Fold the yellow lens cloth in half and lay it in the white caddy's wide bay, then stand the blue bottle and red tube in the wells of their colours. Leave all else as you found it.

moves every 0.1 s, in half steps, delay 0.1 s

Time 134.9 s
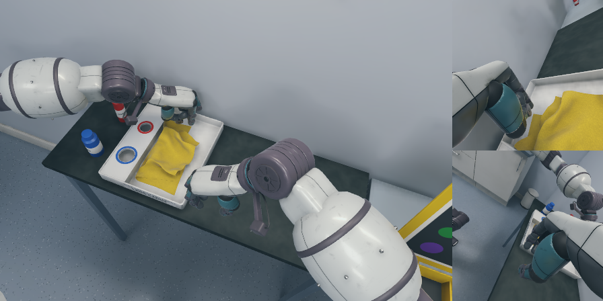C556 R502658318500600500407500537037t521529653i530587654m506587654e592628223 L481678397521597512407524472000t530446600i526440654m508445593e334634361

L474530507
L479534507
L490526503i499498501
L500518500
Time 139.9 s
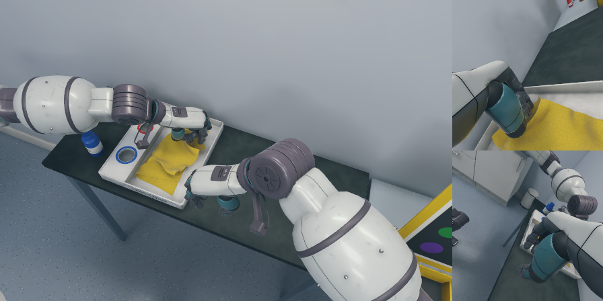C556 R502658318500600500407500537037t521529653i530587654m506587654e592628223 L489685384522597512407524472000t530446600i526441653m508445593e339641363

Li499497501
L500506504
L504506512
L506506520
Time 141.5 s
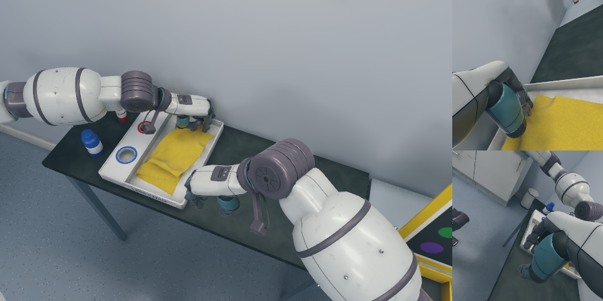C556 R502658318500600500407500537037t521529653i530587654m506587654e592628223 L492685396522597512407524472000t530446600i526441653m508445593e343640364

Li501508497
Li501506498
Li501508497
hold
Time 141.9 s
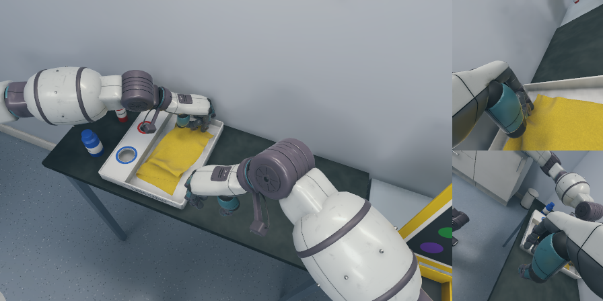C556 R502658318500600500407500537037t521529653i530587654m506587654e592628223 L492685396522597512407524472000t530446600i527446651m508445593e344640364

L500496500i501506497
L500486500
L497472495i501504498
L486460478i499496502
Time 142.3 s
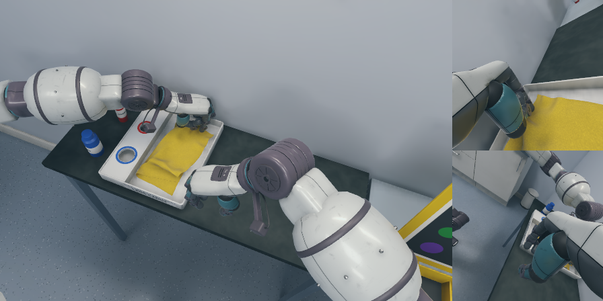C556 R502658318500600500407500537037t521529653i530587654m506587654e592628223 L491683396521597512407524472000t530446600i528450649m508445593e343639364

L475452459i499494503
L464454438i499495503
L459464424502506499500e449480485
L458480423506516499500i499498501e449484482
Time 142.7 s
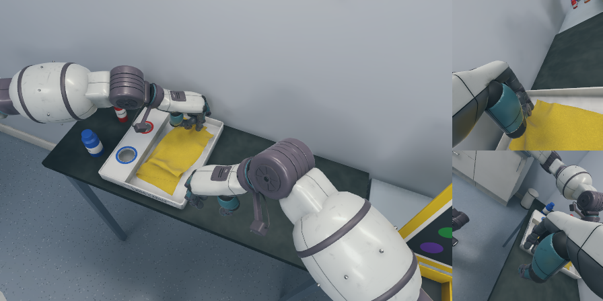C556 R502658318500600500407500537037t521529653i530587654m506587654e592628223 L486674387522597512407524472000t530446600i526442653m508445593e335636362

L461492428509524500500i500499500e451488481
L462502430510530501500e458492482
L463506431510534501500e458492482
L464508433510536501500i500501500e458494482
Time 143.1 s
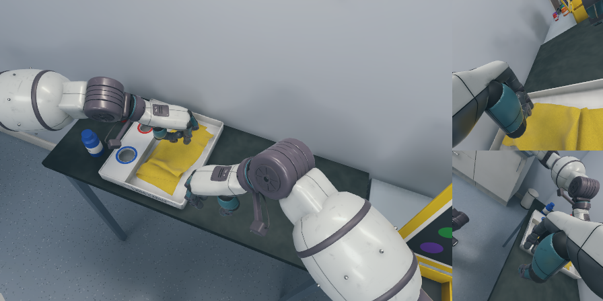C556 R502658318500600500407500537037t521529653i530587654m506587654e592628223 L478673372524596516404526491000t530446600i526441653m508445593e326634358

L464506433510536501500e463494481
L464506433510536501500i500501500e465494482
L466506437509534500500i500499500e470496482
L473506449507528501500e475496486
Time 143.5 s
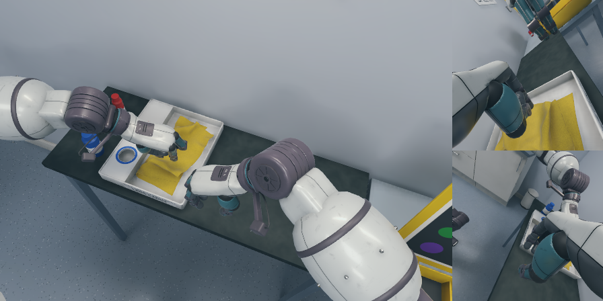C556 R502658318500600500407500537037t521529653i530587654m506587654e592628223 L471674358528595517405525517000t530446600i526440654m508445593e318633354

L483504464504520500500
L492502481
hold
hold
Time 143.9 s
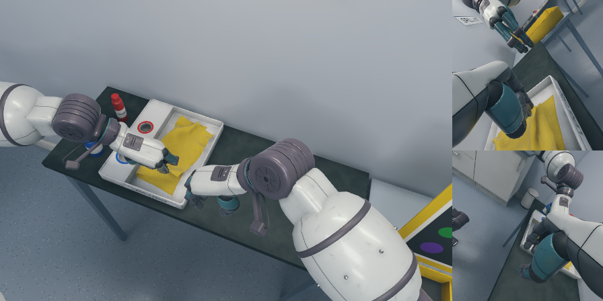C556 R502658318500600500407500537037t521529653i530587654m506587654e592628223 L468674352530594517407524528000t530446600i526441653m508445593e316633353

hold
L502508504
L504520507
L505536509
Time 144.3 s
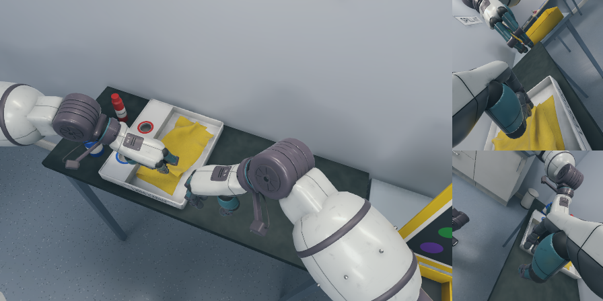C556 R502658318500600500407500537037t521529653i530587654m506587654e592628223 L468675352530594517407524528000t530446600i526441653m508445593e316634353

L505546509
L502544508
L501530506
L501518502
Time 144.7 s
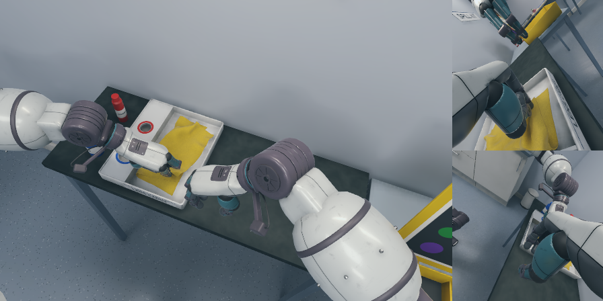C556 R502658318500600500407500537037t521529653i530587654m506587654e592628223 L469684354529594516407524528000t530446600i526441653m508445593e317637353

L500512500
L500508500i499498501
hold
L499506494
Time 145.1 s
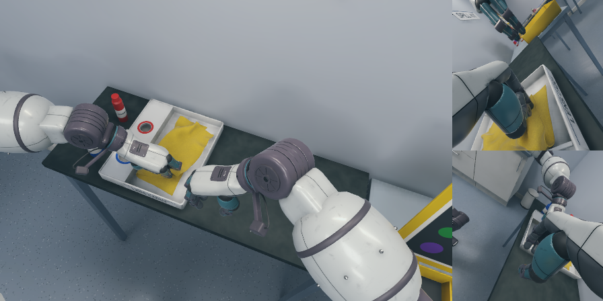C556 R502658318500600500407500537037t521529653i530587654m506587654e592628223 L469685354530594517407525528000t530447600i526441653m508445593e317638352

L496506488
L495506482
L491508480
L491508480
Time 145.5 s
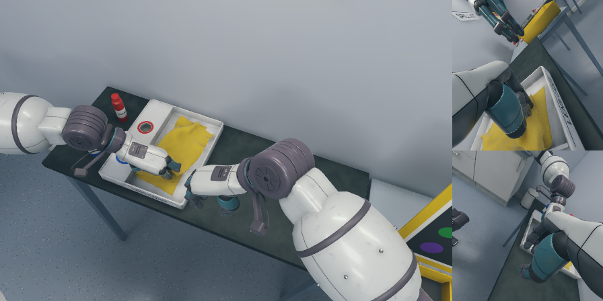C556 R502658318500600500407500537037t521529653i530587654m506587654e592628223 L468685352530594517407525528000t530446600i526440654m508445593e316638352

L491510480
L493510479i500501500
L493510479
L493512479499502503500
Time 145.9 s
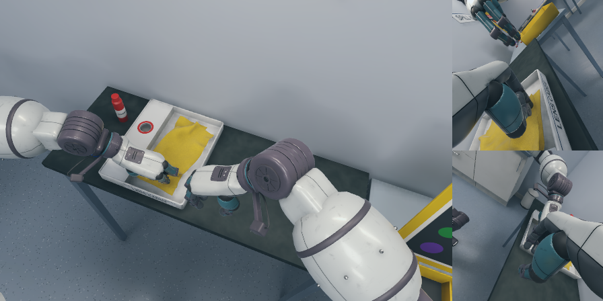C556 R502658318500600500407500537037t521529653i530587654m506587654e592628223 L467685348530594517407525528000t530446600i525438654m508445593e314638351

L493512479i500503499
L495512482
L496512488i501505498
hold
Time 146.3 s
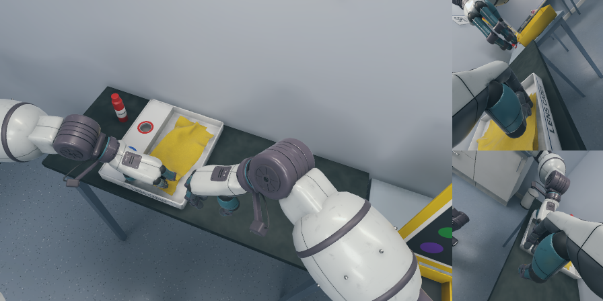C556 R502658318500600500407500537037t521529653i530587654m506587654e592628223 L466685346530594517407524528000t530446600i525437655m508445593e314638350

Li501506498
L500500500500500500500
L499498498i501507498
L499494498499500503500i501506498
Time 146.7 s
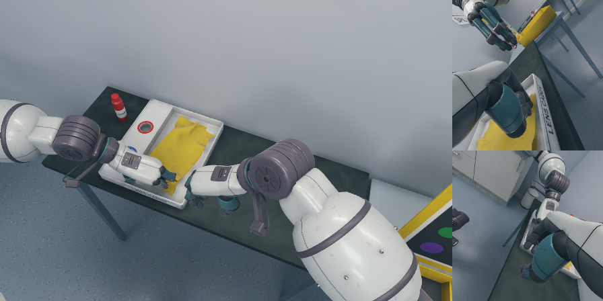C556 R502658318500600500407500537037t521529653i530587654m506587654e592628223 L466684345530594517407525528000t530446600i526441653m508445593e313638350

L499478503
L504456512i500502499
L506452520i500499500
L508458523499502503500
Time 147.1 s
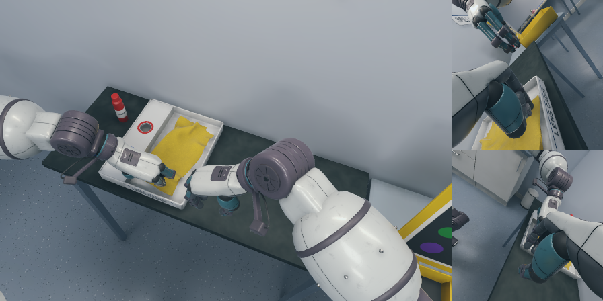C556 R502658318500600500407500537037t521529653i530587654m506587654e592628223 L466679347529594517407524528000t530446600i526443653m508445593e314636351

L507474517
L505490509i500500501
Li500501500
Li500499500
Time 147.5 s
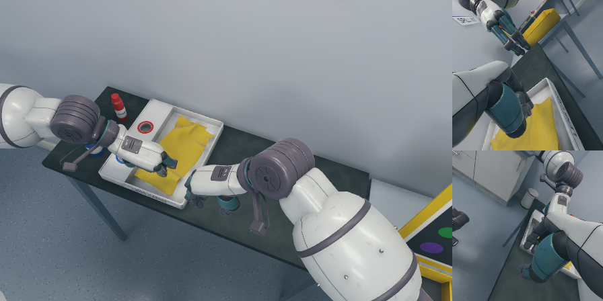C556 R502658318500600500407500537037t521529653i530587654m506587654e592628223 L467674350528595516407523529000t530446600i526441654m508445593e316635352

hold
L502500508500496500500
L507500521497492499500
L512500543496486500500e513496507
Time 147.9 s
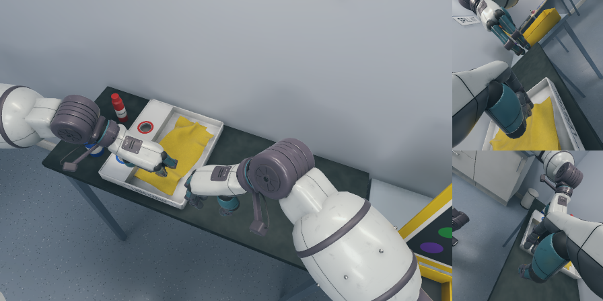C556 R502658318500600500407500537037t521529653i530587654m506587654e592628223 L467674351528595516407523527000t530446600i526441653m508445593e316635353

L519502565493478499500e516496509
L525502584490470499500e523500513
L530504598488466499500e532506517
L533502607487462500500e538506520
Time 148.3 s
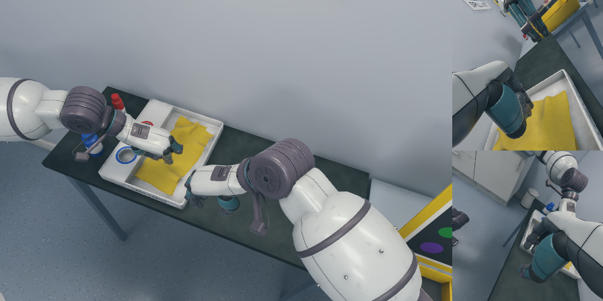C556 R502658318500600500407500537037t521529653i530587654m506587654e592628224 L471675364526595515404525510000t530446600i526441653m508445593e321635355

L535500611488462499500e544502522
L532502601488464499500
L527502588491468500500
L520500567493474499500
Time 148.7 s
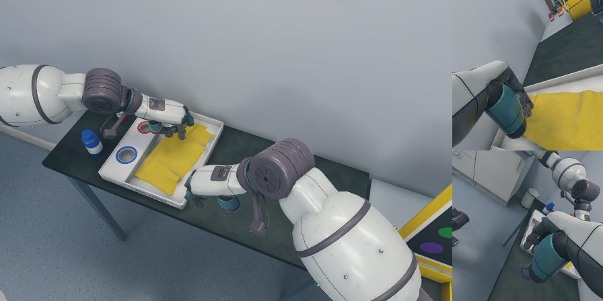C556 R502658318500600500407500537037t521529653i530587654m506587654e592628224 L477675386522597511404524483000t530446600i526441653m508445593e330636360

L514500547497482499500
L507500526500490500500
hold
hold
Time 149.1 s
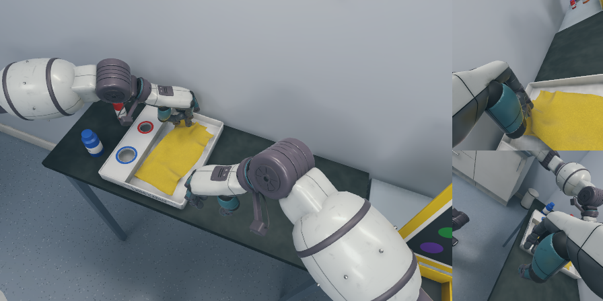C556 R502658318500600500407500537037t521529653i530587654m506587654e592628224 L480675394521597511407523472000t530447600i526441653m508445593e333636361

hold
hold
L510508501
L525518500
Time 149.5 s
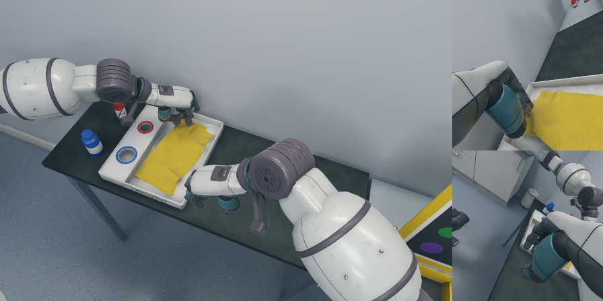C556 R502658318500600500407500537037t521529653i530587654m506587654e592628224 L480675394521597511407523472000t530447600i526441653m508445593e333637361

L537532501
L538540500
L525540500
L510530501
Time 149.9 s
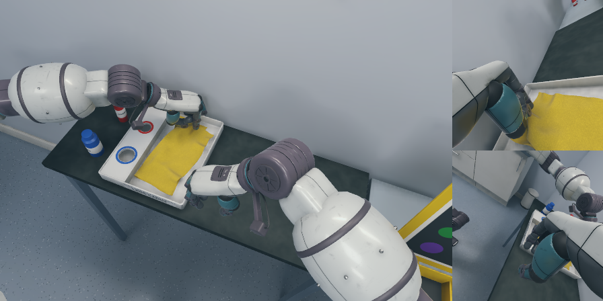C556 R502658318500600500407500537037t521529653i530587654m506587654e592628224 L487682394521597511407523472000t530447600i526441653m508445593e339641363

L500518500
L499512498
L500508500i499498501
L500508500
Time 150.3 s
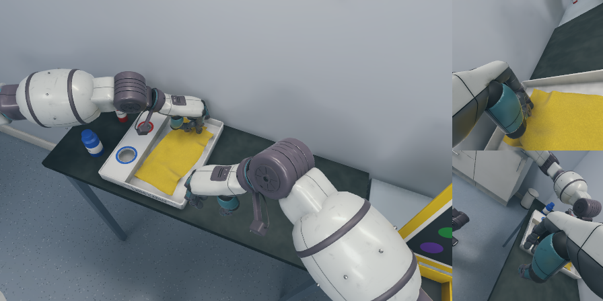C556 R502658318500600500407500537037t521529653i530587654m506587654e592628224 L487685394521597512407524472000t530447600i526441653m508445593e339642362

L496508505
L488506511i500499500
L484504517
L482504521
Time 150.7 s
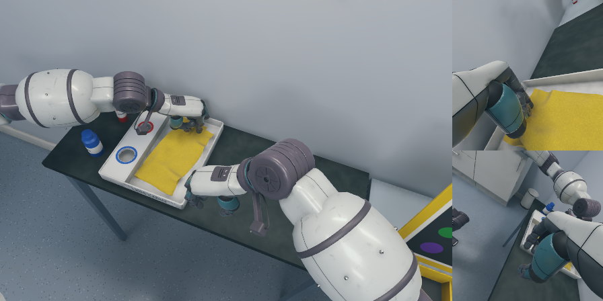C556 R502658318500600500407500537037t521529653i530587654m506587654e592628223 L487685395521597511407524472000t530446600i526440654m508445593e339642362

L483502518i499498501
L483502518
L483500518
L483500518i500499500
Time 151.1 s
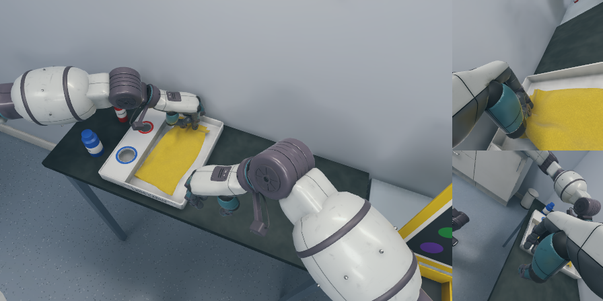C556 R502658318500600500407500537037t521529653i530587654m506587654e592628223 L483685399521597511407524472000t530446600i526440654m508445593e336642361

L487502514
hold
hold
hold
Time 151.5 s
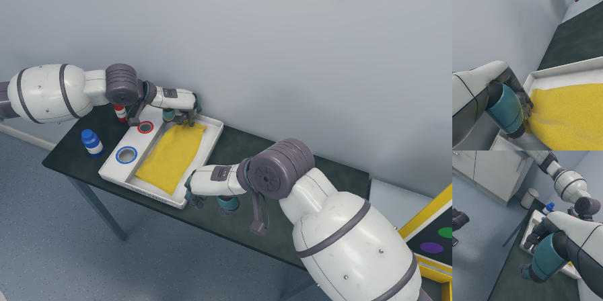C556 R502658318500600500407500537037t521529653i530587654m506587654e592628224 L481685401521597511407524472000t530446600i526440654m508445593e335641361

Li499498501
hold
L500496500i500499500
L500488500
L498476501
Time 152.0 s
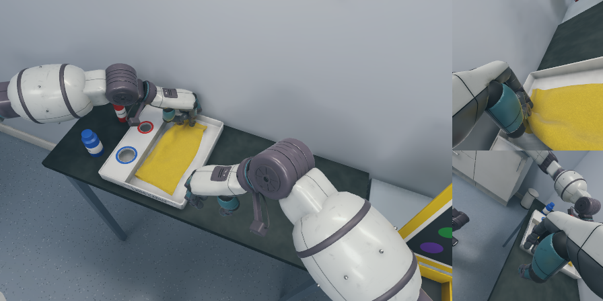C556 R502658318500600500407500537037t521529653i530587654m506587654e592628224 L481684401521597511407523472000t530446600i526439654m508445593e335641361

L496464497i500502500
L494460489i500503499
L491466484501500497500
L491478487i500500501
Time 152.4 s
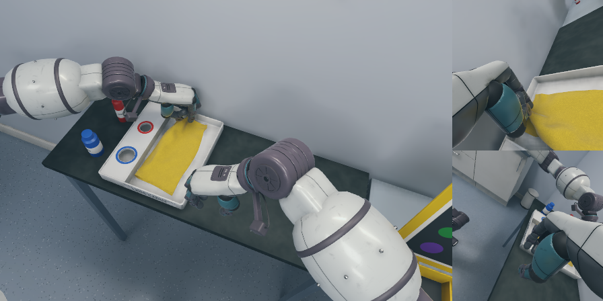C556 R502658318500600500407500537037t521529653i530587654m506587654e592628224 L480677400521597511407524472000t530446600i526441653m508445593e333639361

L494490494i500500501
Li500499501
hold
Li500500501
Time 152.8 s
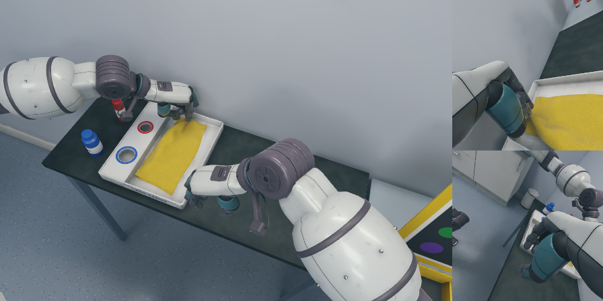C556 R502658318500600500407500537037t521529653i530587654m506587654e592628224 L479675398522597512407525472000t530446600i526441653m508445593e332638360

L494506506
L483516514i499500500
L476528522i500501500
L474538523
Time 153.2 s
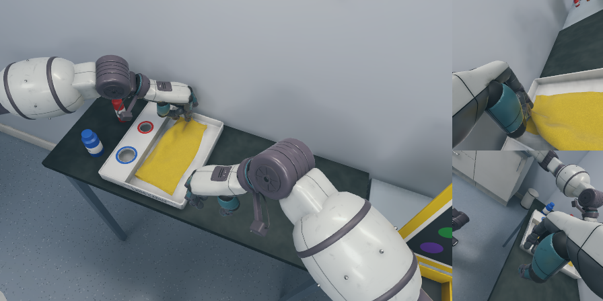C556 R502658318500600500407500537037t521529653i530587654m506587654e592628224 L477677400522597512407525472000t530446600i526440654m508445593e330639359

L480538518
L488530511
L496520505
L500516500
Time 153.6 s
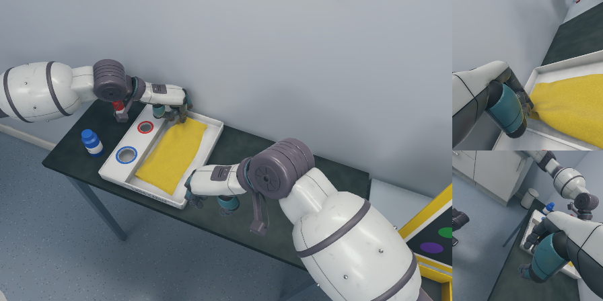C556 R502658318500600500407500537037t521529653i530587654m506587654e592628223 L473684403522597512407525472000t530446600i526441653m508445593e329642358

L500512500
L500510500
L496508502
L491506505i500501500
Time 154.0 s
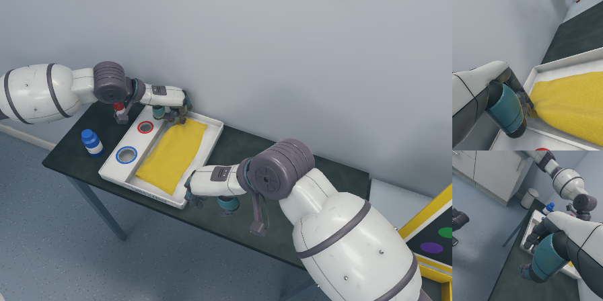C556 R502658318500600500407500537037t521529653i530587654m506587654e592628223 L473684403523597512407525472000t530446600i526441653m508445593e328642358

L486506508i500501500
L482504509i500501500
L482502509
L482502509i500502499
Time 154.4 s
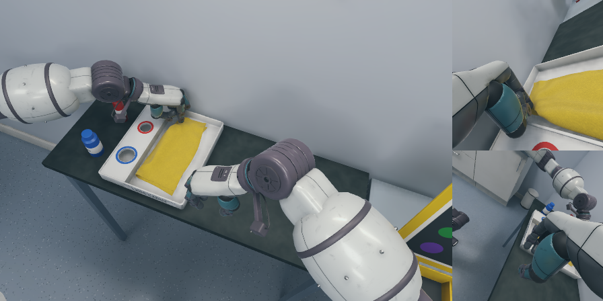C556 R502658318500600500407500537037t521529653i530587654m506587654e592628223 L471684404523597512407525472000t530446600i526439654m508445593e326642357

L482502509
L481502508
L485502506
Li500499500
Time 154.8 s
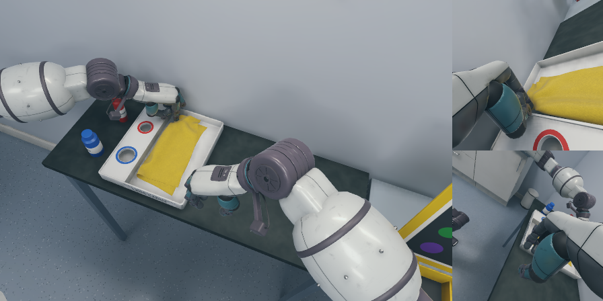C556 R502658318500600500407500537037t521529653i530587654m506587654e592628224 L467684406522597512407525472000t530446600i526441653m508445593e324642356

hold
hold
L500488500i499498501
L503472496
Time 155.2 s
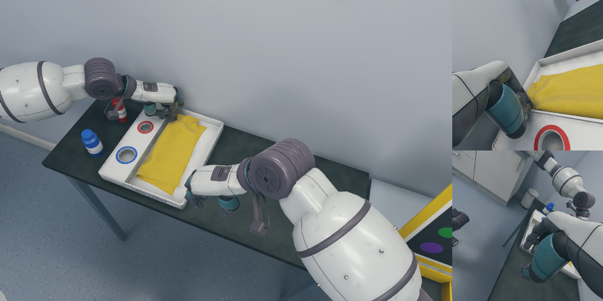C556 R502658318500600500407500537037t521529653i530587654m506587654e592628224 L467684406522597512407525472000t530446600i526441653m508445593e324641356

L510454485
L518446470501498502500i499500500
L521452464i500501500
L520466462
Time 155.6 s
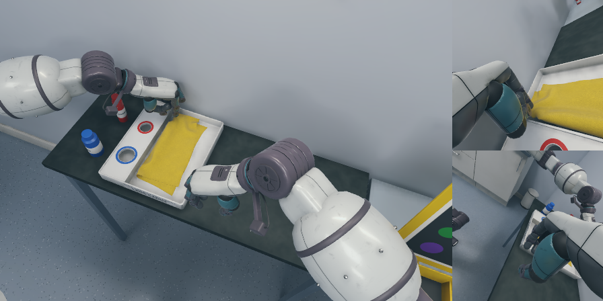C556 R502658318500600500407500537037t521529653i530587654m506587654e592628224 L469674401521597512407524472000t530446600i526440654m508445593e325639357

L513482477
hold
L500500500
hold
L503502501
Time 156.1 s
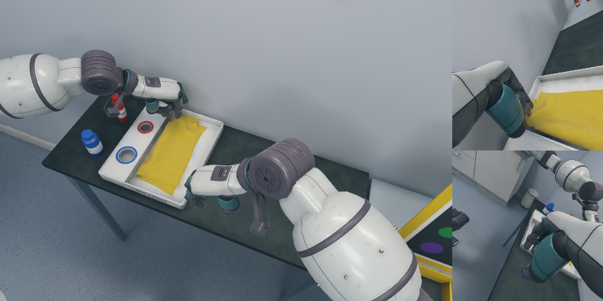C556 R502658318500600500407500537037t521529653i530587654m506587654e592628224 L471672398521597512407524472000t530446600i526441653m508445593e326638358

L519518501
L535536502
L541550501
L535552502
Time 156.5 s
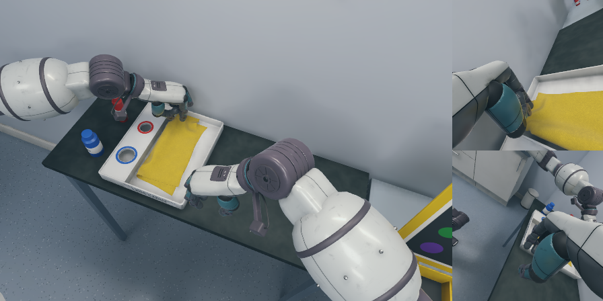C556 R502658318500600500407500537037t521529653i530587654m506587654e592628224 L477678399521597512407524472000t530446600i526441653m508445593e331641359

L521540500
L509518500
L502504499
L499506498
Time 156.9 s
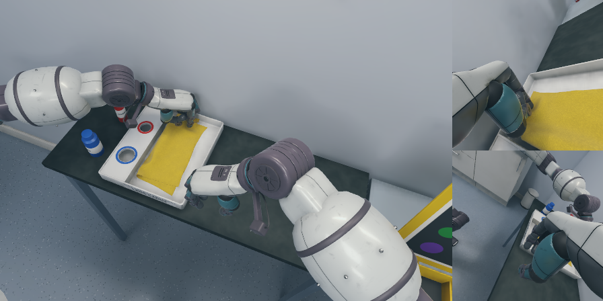C556 R502658318500600500407500537037t521529653i530587654m506587654e592628224 L480683399521597512407524472000t530446600i526441653m508445593e333644360

L498508501
L500506500
L503506494
L509506486
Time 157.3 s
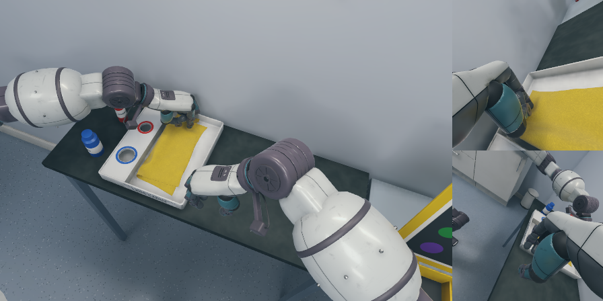C556 R502658318500600500407500537037t521529653i530587654m506587654e592628224 L480685399521597512407524472000t530446600i526441653m508445593e333645360

L511504483
L514506483
L514506483
L513506482
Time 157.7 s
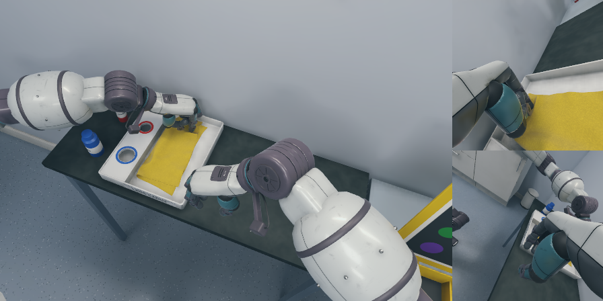C556 R502658318500600500407500537037t521529653i530587654m506587654e592628224 L482685395522597513407524472000t530446600i526441653m508445593e335646360

L513508482
L512508484
L508508489
hold
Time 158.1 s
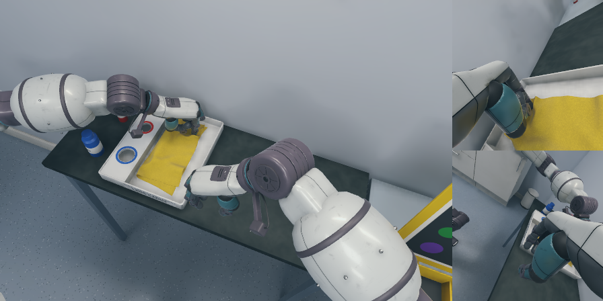C556 R502658318500600500407500537037t521529653i530587654m506587654e592628224 L484685393522597513407524472000t530446600i526441653m508445593e336647360

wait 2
L502494499
L501486497
L500466496
L495454491
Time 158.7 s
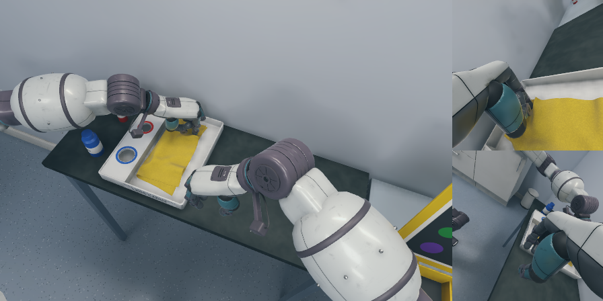C556 R502658318500600500407500537037t521529653i530587654m506587654e592628223 L484683392521597512407524472000t530446600i526441653m508445593e336645361

L492450489500502500500
L490462485
L493476492
L498492496498500501500
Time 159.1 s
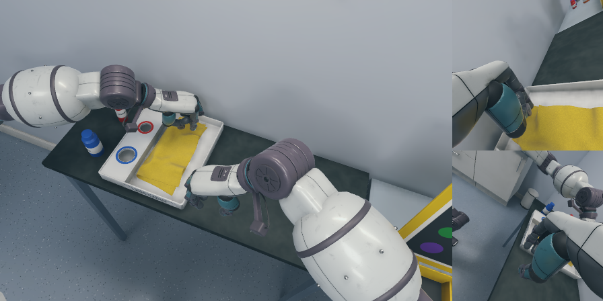C556 R502658318500600500407500537037t521529653i530587654m506587654e592628224 L483674390522597512407524472000t530446600i526441653m508445593e335642361

hold
hold
L497502490502506499500
L492502477504512500500
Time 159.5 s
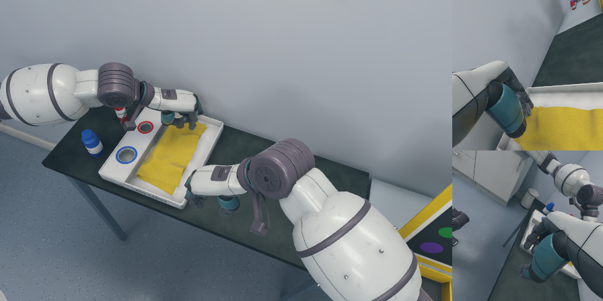C556 R502658318500600500407500537037t521529653i530587654m506587654e592628224 L483674389521597512407524472000t530446600i526441653m508445593e335642361

L483504457506518499500e475494491
L478506442509526500500e468492488
L473508433512530501500e465494485
L473506428512534501500e466498484
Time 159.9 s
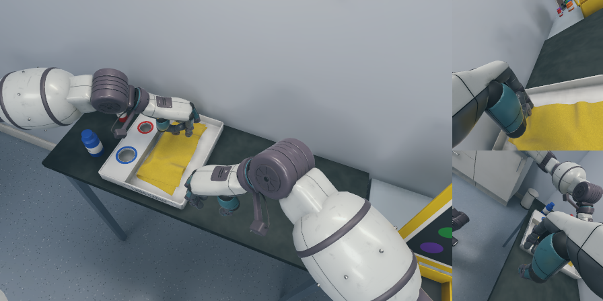C556 R502658318500600500407500537037t521529653i530587654m506587654e592628223 L479675380523596514404525488000t530446600i526441653m508445593e329641358

L472508427510534501500e465496485
L472508427509534500500
L473508428510534501500
L476506434510532501500
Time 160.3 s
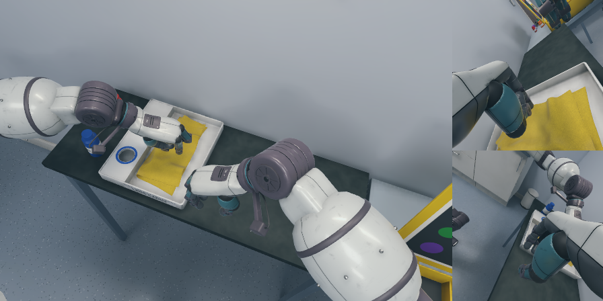C556 R502658318500600500407500537037t521529653i530587654m506587654e592628224 L474676365527595516404525513000t530446600i526441653m508445593e322641355

L481506449507524501500
L486504466503516501500
L494502485
hold
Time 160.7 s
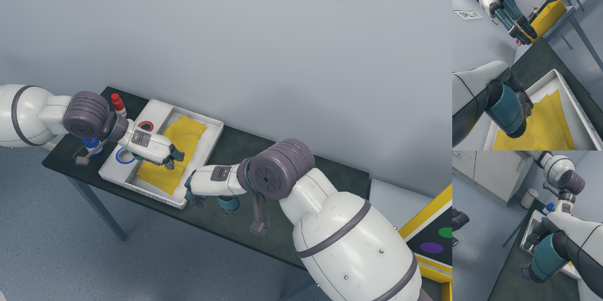C556 R502658318500600500407500537037t521529653i530587654m506587654e592628224 L470677356529594517407523528000t530446600i526441653m508445593e319641353

hold
hold
L499504498
L496520493
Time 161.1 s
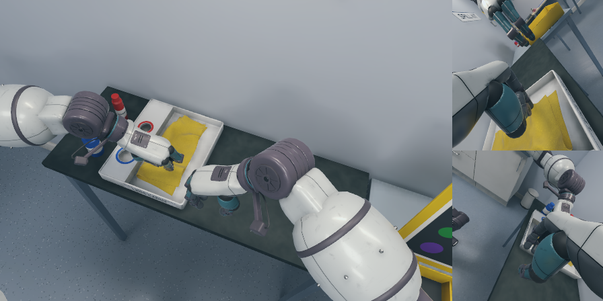C556 R502658318500600500407500537037t521529653i530587654m506587654e592628224 L470677356528594517407523529000t530446600i526441653m508445593e320641354

L495534487
L495534491
L498526496
L499518503
